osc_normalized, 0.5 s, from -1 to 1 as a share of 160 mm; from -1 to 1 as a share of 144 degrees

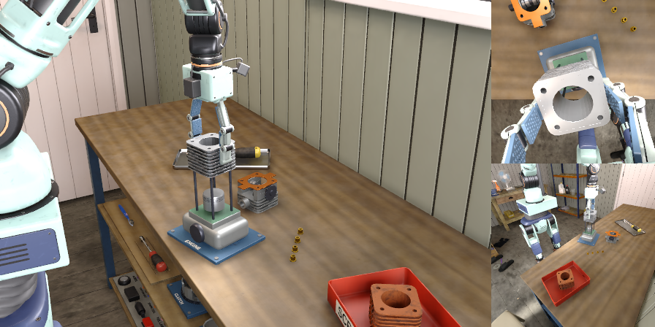R 429 225 225, -1 1 -100, 35 -94 -1, 83. Base. Camera 97 -823 680, 33 85 -41, 93 -38 -3

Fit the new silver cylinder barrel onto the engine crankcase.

[0.005, -0.001, -0.322, 0.000, 0.000, 0.000, 0.05, 0.000, 0.000, 0.000]
